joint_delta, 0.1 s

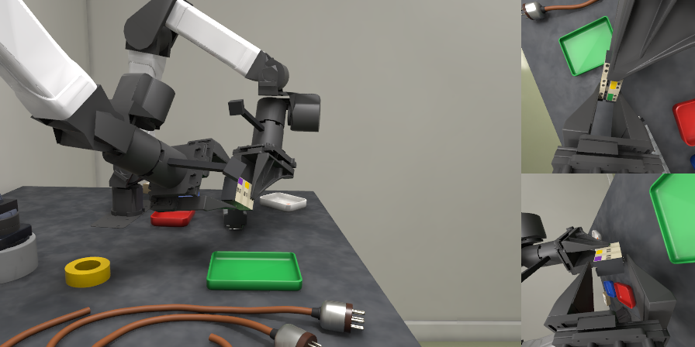R joints 65 10 129 -20 94 -100, 318 116 112, 44 76 -48, -4 -52 -85, 57. L joints 5 9 111 60 58 68, 337 153 97, -4 -52 -85, -90 40 -20, 24. Camera 426 -495 264, -10 97 -20, 99 11 3

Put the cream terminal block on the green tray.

R500500500498499500503 L500500500500500500495
